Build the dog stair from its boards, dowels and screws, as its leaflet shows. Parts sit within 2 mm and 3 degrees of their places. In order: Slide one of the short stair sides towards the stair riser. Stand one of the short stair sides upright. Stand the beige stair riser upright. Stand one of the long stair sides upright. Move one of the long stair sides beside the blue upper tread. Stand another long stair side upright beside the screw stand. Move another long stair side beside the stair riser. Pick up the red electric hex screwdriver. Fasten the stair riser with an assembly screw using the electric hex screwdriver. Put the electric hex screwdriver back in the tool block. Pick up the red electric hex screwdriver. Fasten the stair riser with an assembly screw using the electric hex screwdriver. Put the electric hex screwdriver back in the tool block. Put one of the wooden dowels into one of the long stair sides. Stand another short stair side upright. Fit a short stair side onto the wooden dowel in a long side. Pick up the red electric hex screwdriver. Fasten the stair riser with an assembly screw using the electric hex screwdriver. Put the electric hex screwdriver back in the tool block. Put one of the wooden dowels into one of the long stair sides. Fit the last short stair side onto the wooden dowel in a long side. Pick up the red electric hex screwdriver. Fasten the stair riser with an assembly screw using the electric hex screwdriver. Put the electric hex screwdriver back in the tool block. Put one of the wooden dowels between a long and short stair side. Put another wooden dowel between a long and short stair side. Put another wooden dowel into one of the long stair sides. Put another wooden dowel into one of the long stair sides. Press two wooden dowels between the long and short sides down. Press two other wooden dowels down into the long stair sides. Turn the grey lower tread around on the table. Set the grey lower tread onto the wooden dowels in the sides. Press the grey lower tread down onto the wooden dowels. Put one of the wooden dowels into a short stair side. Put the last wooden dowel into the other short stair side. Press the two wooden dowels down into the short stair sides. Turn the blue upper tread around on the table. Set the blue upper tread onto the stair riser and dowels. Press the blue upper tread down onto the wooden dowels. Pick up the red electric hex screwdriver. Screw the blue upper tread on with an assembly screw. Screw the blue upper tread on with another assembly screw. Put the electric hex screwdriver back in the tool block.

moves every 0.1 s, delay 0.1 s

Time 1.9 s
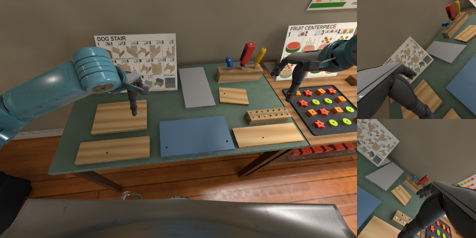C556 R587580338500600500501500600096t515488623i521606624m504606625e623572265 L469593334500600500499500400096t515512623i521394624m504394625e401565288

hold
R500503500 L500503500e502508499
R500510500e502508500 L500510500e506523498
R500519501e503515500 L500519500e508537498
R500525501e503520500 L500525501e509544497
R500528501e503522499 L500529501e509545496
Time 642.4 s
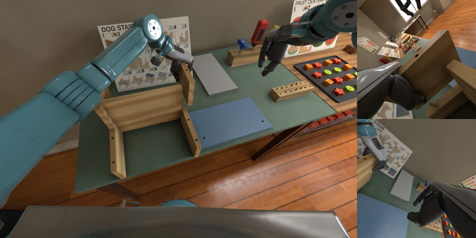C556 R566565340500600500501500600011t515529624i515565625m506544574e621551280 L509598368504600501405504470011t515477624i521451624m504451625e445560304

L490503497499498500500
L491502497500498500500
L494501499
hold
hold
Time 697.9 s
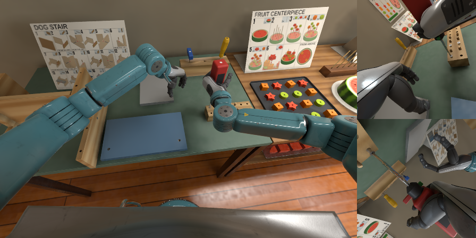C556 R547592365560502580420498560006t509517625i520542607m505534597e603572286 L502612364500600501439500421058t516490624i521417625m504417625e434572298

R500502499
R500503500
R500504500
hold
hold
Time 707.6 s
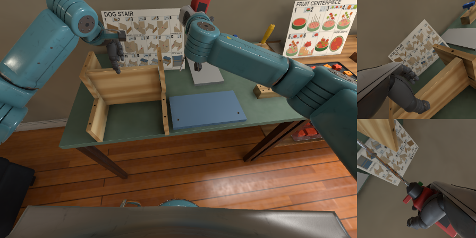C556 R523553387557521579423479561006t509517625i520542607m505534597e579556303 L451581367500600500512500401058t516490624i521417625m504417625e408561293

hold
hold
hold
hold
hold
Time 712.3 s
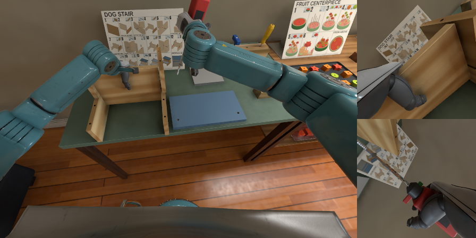C556 R522556387556522580423477560006t509517625i520542607m505534597e579557303 L451607369500600502512502401011t515476623i521450624m504449623e408573287

Li497532481m502517491
Lt505457481i497532479
L499511497
R499501500
R497506500499501504500
R495512500498501508500
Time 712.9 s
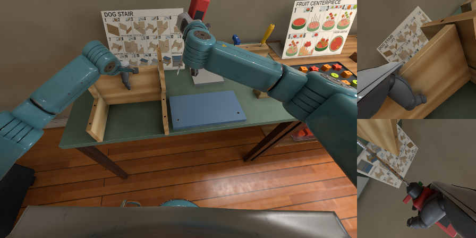C556 R522556387556522580424477560006t509517625i520542607m505534597e579557303 L451607369500600503512503401011t515477624i521451625m504451625e408573287

R494515500497501510500
R494515500498501510500
R495513500498501509500
R496511500498500507500
R497506500499500504500
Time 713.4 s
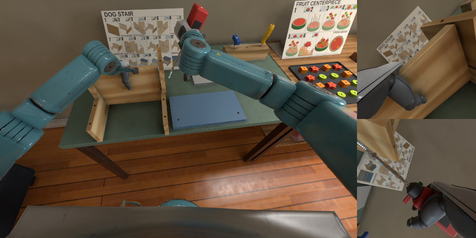C556 R519565386552535578430466562006t509517625i520542607m505534597e576563301 L451607369500600503512503401011t515477624i521451625m504451625e408573287

hold
hold
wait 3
R500501502
hold
hold
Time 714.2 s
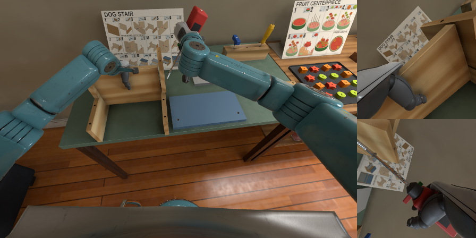C556 R519565387552535578430466563006t509517625i520542607m505534597e575564301 L451607369500600503512503401011t515477624i521451625m504451625e408573287

hold
R502502500498502503500
R506505500496503506500
R509509500494505508500
R512512501493507509500
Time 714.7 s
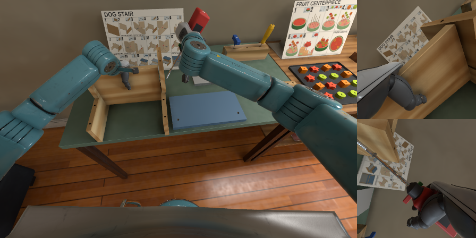C556 R521567386552540575434464566006t509517625i520542607m505534597e575564301 L451607369501600503512503401011t515477624i521451625m504451625e408573287

R512514501493508510500 Lt504457481i497531480
R512515500492508511500
R511516500492507511500
R509515500492507510500e500502499
R508515500492506509500 Le499499500
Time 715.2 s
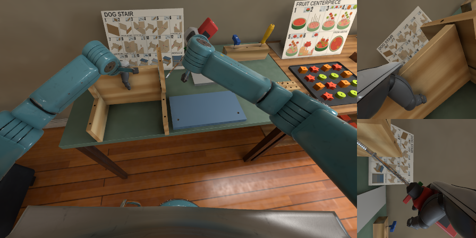C556 R527575386552559562450463578006t509517625i520542607m505534597e575568299 L451607369501600503512503401011t515477624i521451625m504451625e408573287

R507514499492506508500
R507515499491507508500
R507516499489507509500
R507516498488507509500
R507518497487507509500
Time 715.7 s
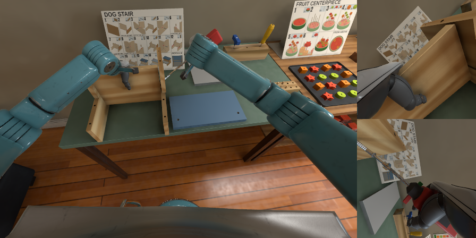C556 R531584385549575544465470589006t509517625i520542607m505534597e574569299 L451607369501600503512503401011t515477624i521451625m504451625e408572287

R506519497487507510500
R506520498486508510500
R506520498485507510500
R504518497486506509500
R502512498491504506500
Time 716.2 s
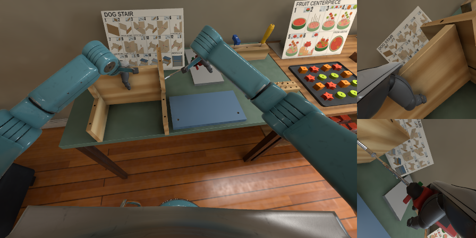C556 R535595382539591518481489598006t509517625i520542607m505534597e571569299 L451607369501600503512503401011t515477624i521451625m504451625e408572287

hold
hold
hold
hold
Li497530480m502517489
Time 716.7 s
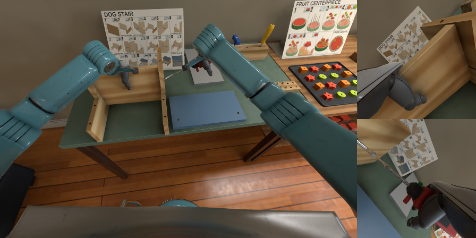C556 R535597381536593512484493598006t508517625i520542607m505534597e570569299 L451607369501600503512503401011t515477624i521451625m504451625e408572287

R500501500499500501500
R500504500498500502500
R500506500498501503500
R499505500498501503500
R499505500497500503500
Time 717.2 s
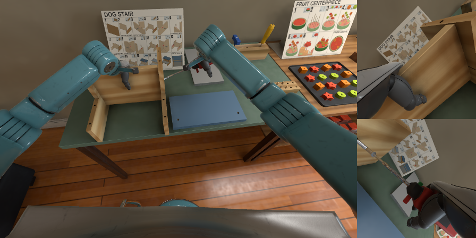C556 R535599381533594510485495599006t508517625i520542607m505534598e570570299 L451607369501600503512503401011t515477624i521451625m504451624e408572287

R499505500497500503500
R499506500497501503500
R499505499498501503500
R499505499498501503500
R499505500497500503500
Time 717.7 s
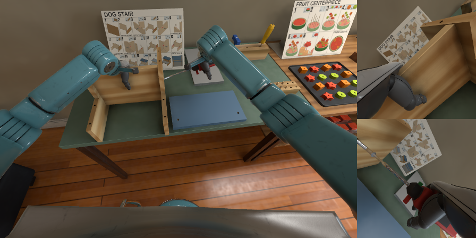C556 R535602380527596505486499599006t508518625i520542607m505534597e570570299 L451607369501600503512503401011t515477624i521451625m504451624e408572287

R499506500497500503500
R499505500498500503500
R499506500498501502500
R499505500497501502500
R498505500497501503500
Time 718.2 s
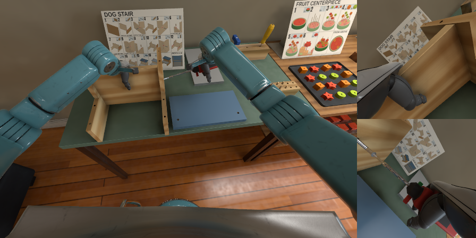C556 R535605380523597500487503599006t508518625i520542607m505534598e570571298 L451607369501600503512503401011t515477624i521451625m504451624e408572287

R499505500497500503500
R499505499498500503500
R499505499498501503500
R499505500497501503500
R498505500497500502500
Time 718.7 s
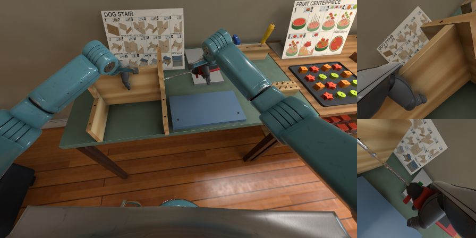C556 R534609379516599495488507599006t508518625i520542607m505534598e569572298 L451607369501600503512503401011t515477624i521451625m504451624e408572287

R498504500498500502500
R499505500498500503500
R499506500497500503500
R499506500497500503500
R498505500498500503500
